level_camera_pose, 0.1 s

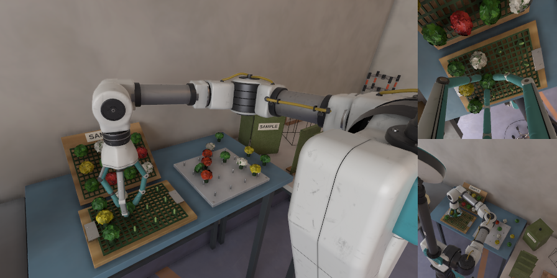R -196 471 477, 0 100 0, 96 0 -27, 33, tips 0 -23 198, 19 11 199, -21 11 198. Base. Camera 1345, 3 47 88, 100 -6 0
R451618369500600500596500473033t500500500i500500500m500500500 B500500500

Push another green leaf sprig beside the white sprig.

R451618369500600500596500473034i501500500m499501500
